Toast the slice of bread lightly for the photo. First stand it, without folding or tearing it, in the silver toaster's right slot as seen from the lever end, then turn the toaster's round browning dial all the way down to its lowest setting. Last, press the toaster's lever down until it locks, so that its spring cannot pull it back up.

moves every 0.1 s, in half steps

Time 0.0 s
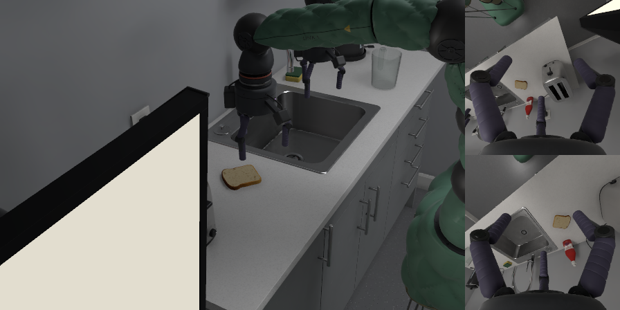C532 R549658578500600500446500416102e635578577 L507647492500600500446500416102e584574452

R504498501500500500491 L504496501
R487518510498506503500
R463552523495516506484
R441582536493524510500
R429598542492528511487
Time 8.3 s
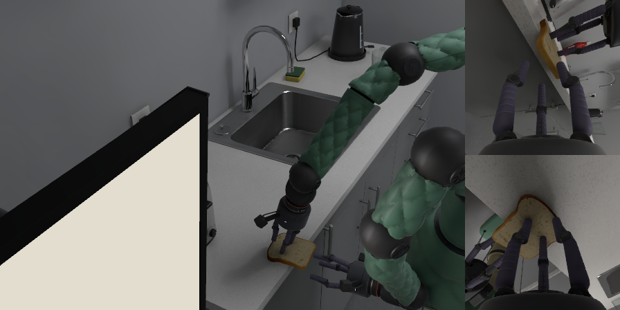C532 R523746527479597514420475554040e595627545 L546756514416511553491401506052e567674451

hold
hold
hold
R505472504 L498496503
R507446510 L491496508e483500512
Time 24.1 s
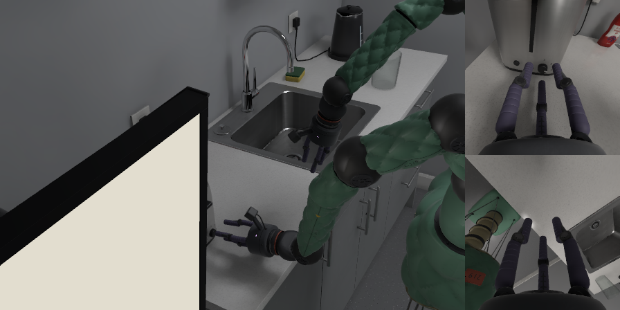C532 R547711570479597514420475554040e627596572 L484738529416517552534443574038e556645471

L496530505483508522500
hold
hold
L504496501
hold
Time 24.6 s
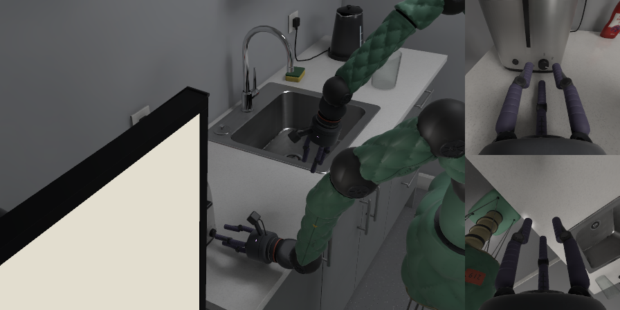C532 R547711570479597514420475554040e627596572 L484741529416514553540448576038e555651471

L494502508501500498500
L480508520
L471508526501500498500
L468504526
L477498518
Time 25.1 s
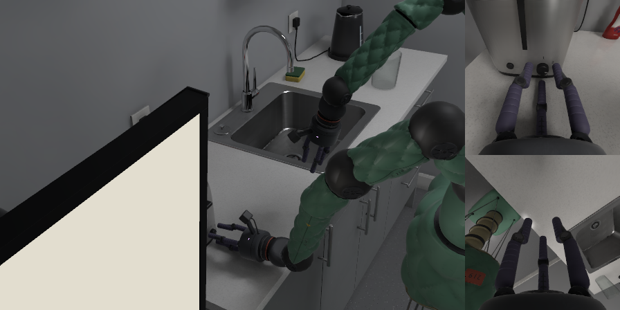C532 R547711570479597514420475554040e627596572 L479743533416514553539447575038e553654474

hold
hold
L503496500500500500478
hold
hold
hold
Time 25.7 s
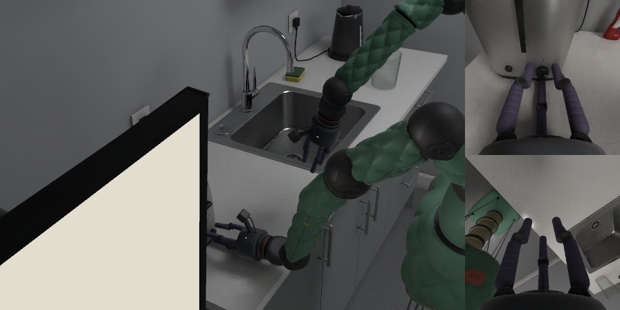C532 R547711570479597514420475554040e627596572 L478743534417514553539447575029e553654474

hold
hold
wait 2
L503498500534496478490
L503498500568490456500
L504498501595484439500
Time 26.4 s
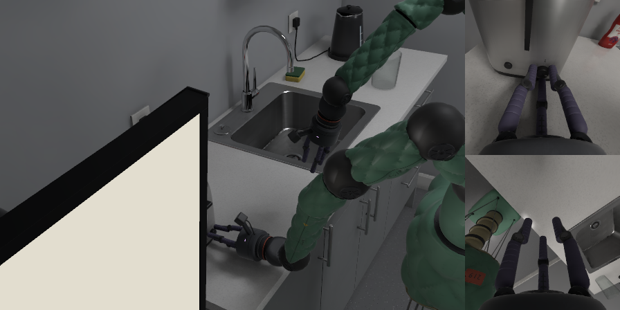C532 R547711570479597514420475554040e627596572 L478743534417514554532432566023e552654474

L504498501602480434500
L503498502603480432500
L503498502603482432500
L503498502603482432500
L502498501602482434500
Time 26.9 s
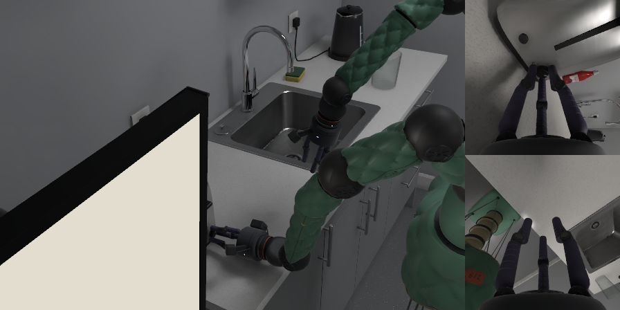C532 R547711570479597514420475554040e627596572 L478743534417514554482402497023e549654474

L502498501602482434500
L502498501597484437512
L503498502569488454500
hold
hold
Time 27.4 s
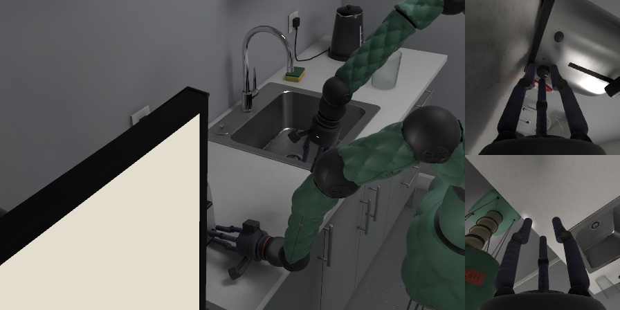C532 R547711570479597514420475554040e627596572 L478743534417514554451435442033e547653474

hold
hold
hold
hold
L526486482498500503500
L545474466494500505495
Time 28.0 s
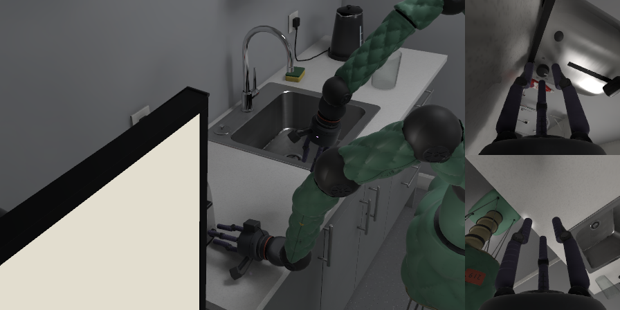C532 R547711570479597514419475554040e627596572 L480742533417514554451435442035e548653474

L547454460483502510500
L530438470471506516492
L510428480461508519500
L502426487458510519493
L498424486458510519500
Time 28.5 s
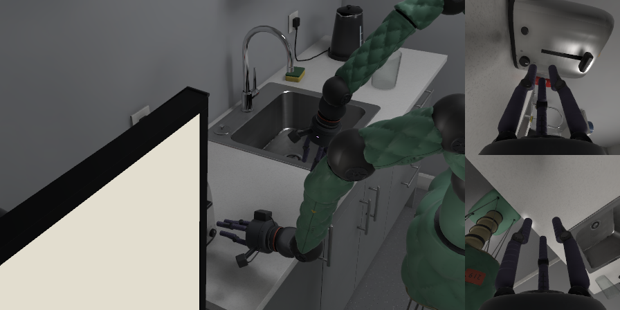C532 R547711570479597514420475554040e627596572 L484729527418518554457418462024e553639468

L498424486458510519496
L498424486460510520500
L500426487460510520496
L500426487460508520500
L497426488458508519497
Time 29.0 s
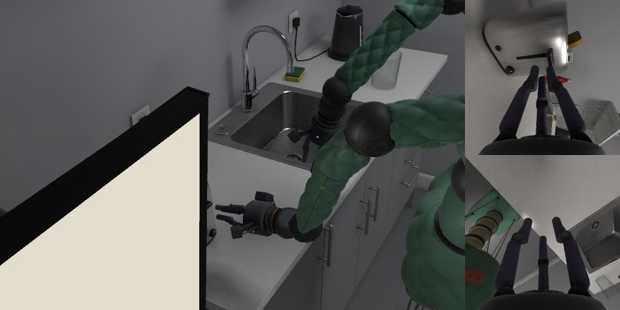C532 R547711570479597514419475554040e627596572 L484714524418522553469405492015e560623464

L489426492460508517500
L480432500462510517500
L464452515473506513500
L453474527
L461492526
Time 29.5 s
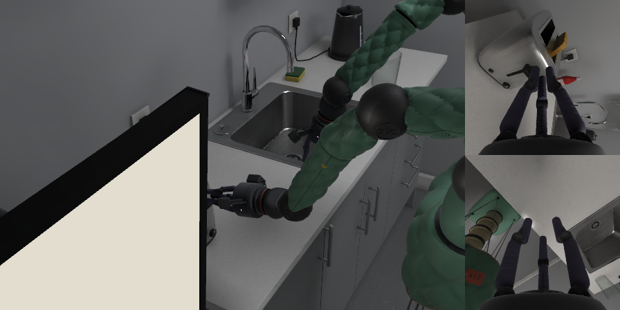C532 R547711570479597514420475554040e627596572 L477704526418526552478403514013e564614464

hold
hold
hold
hold
hold
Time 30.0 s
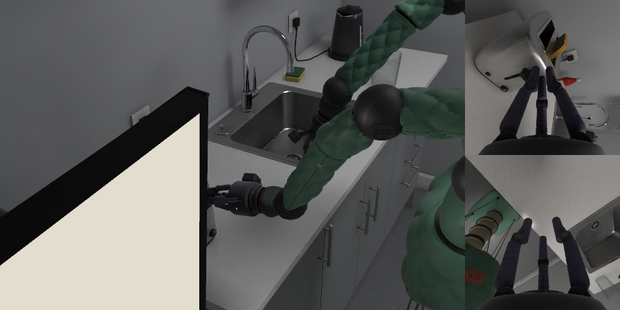C532 R547711570479597514420475554040e627596572 L475704527418526552478403514013e563615465

L502522501
L502546501500502500500
L504566501
L504568501
L504568501
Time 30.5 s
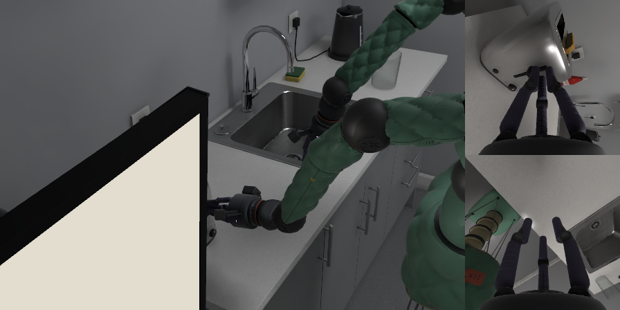C532 R547711570479597514420475554040e627596572 L475715527419526552478403514013e558622466

L504566501
L504558501
L504546501
L504528501
hold
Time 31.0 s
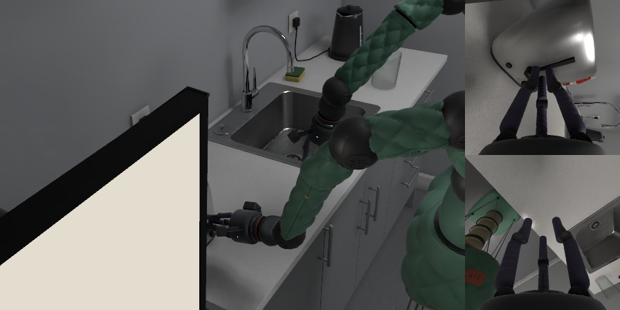C532 R547711570479597514420475554040e627596572 L475726527419526552478403514013e554632468

hold
hold
hold
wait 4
L510472497
L519450492499500502512
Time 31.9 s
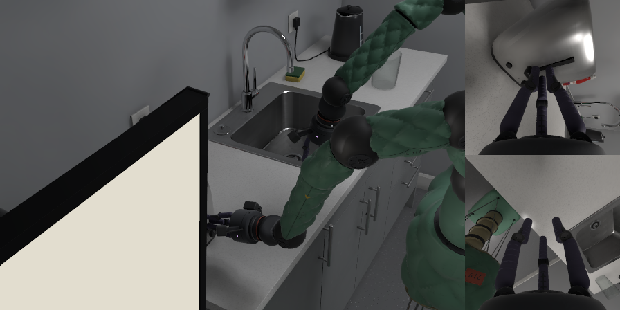C532 R547711570479597514420475554040e627596572 L475724527419526552478403514013e554632467

L538432479
L557432467500500500524
L569432457500500500500
L575434453500500500537
L577434453
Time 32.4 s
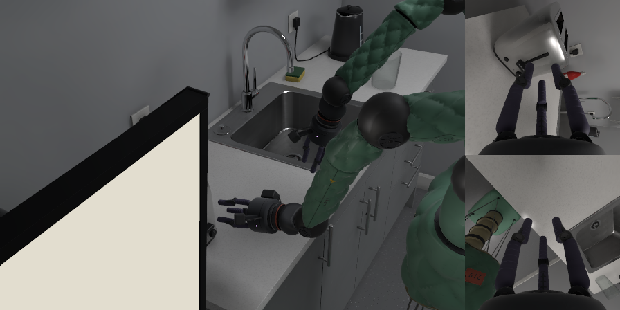C532 R547711570479597514420475554040e627596572 L488710519419526552478403514045e564617461

L575438456
L554456468
hold
hold
hold
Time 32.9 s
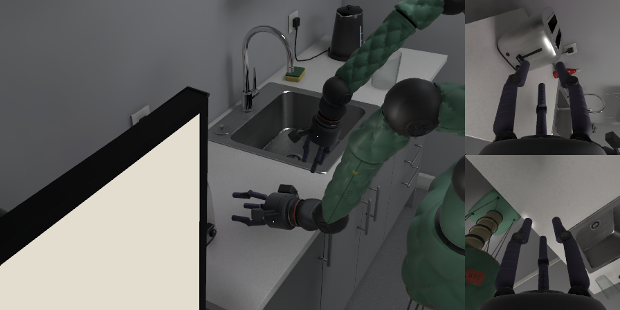C532 R547711570479597514420475554040e627596572 L496704514419526552478403514050e573609457

hold
L504496501
hold
L504496501
hold
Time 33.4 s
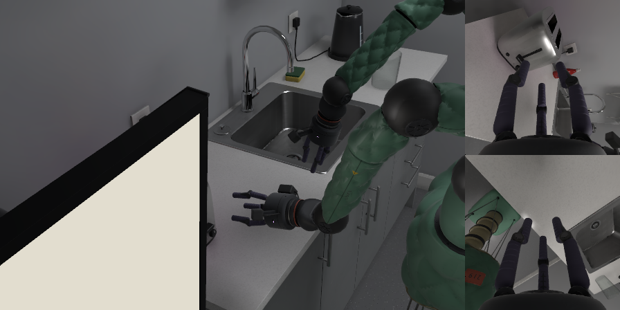C532 R547711570479597514420475554040e627596572 L496704514419526552478403514050e573609457

hold
hold
hold
hold
hold
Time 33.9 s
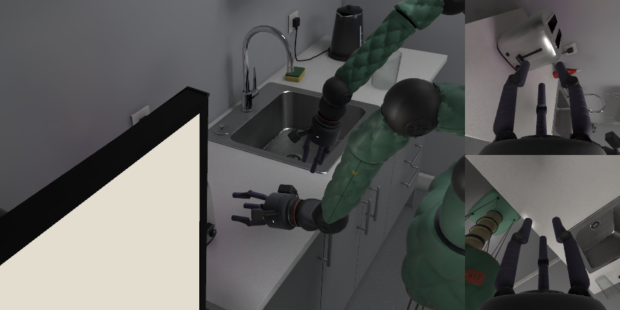C532 R547711570479597514420475554040e627596572 L496704514419526552478403514050e573609456

done
